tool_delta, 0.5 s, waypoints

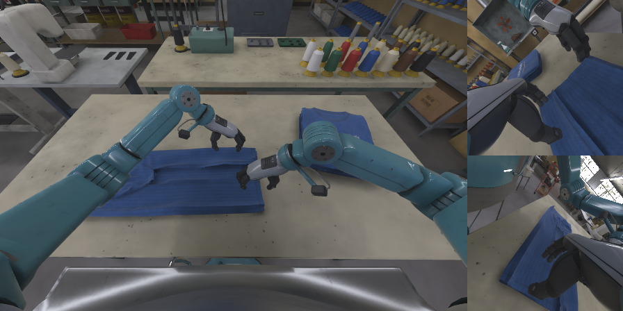R 71 437 201, -1 100 0, -100 -1 8, 60, tips 15 9 124, 21 84 125, 4 84 125. L -23 440 350, 1 100 0, -100 1 -1, 60, tips 15 -9 124, 21 -85 126, 4 -85 125. Base. Head 0 54. Camera 531, 0 81 58, 100 0 0

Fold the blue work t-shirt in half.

R512520537499500492501t500500500i500500500m500500500 L469427536501500503501t500500500i500500500m500500500 B500500500 E500500
